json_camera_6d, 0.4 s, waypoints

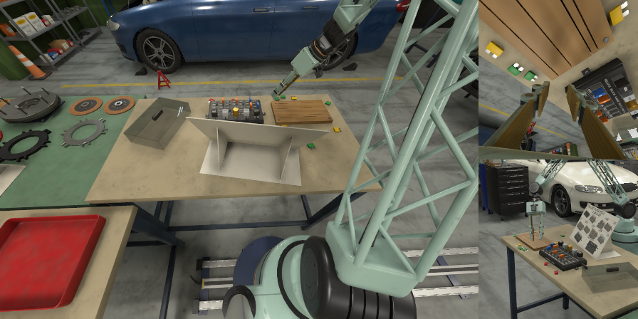R 207 -361 853, -45 31 84, -66 51 -55, 42. Camera 583, 0 -58 -82
{"arm": {"position": [0.207, -0.361, 0.853], "rotation": [0.600, 0.800, 0.026, -0.661, 0.514, -0.547], "gripper": 0.042}}

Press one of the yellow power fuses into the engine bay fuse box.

{"arm": {"position": [0.300, -0.382, 0.903], "rotation": [0.313, 0.903, -0.294, -0.934, 0.237, -0.267], "gripper": 0.042}}
